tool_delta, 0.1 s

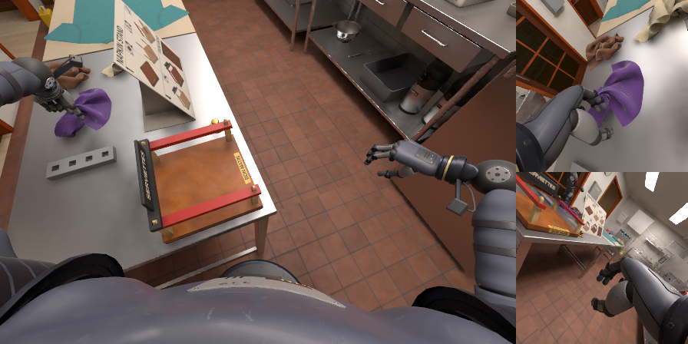R 331 499 305, -32 91 28, -67 -42 61, 34, tips 15 22 125, 24 71 126, 6 72 125, -10 40 66, -21 39 60. L -609 508 523, 0 100 1, 81 0 -59, 37, tips 15 -21 124, 24 -73 126, 6 -73 125, -10 -40 66, -21 -39 60. Base. Head 5 60. Camera 596, 0 87 50, 100 0 0

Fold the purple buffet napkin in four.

R500500500t500500500i500501500r500500499l500500500 L503497506500500499501t500500500i500500500r500500500l500500500 B500500500 E500500
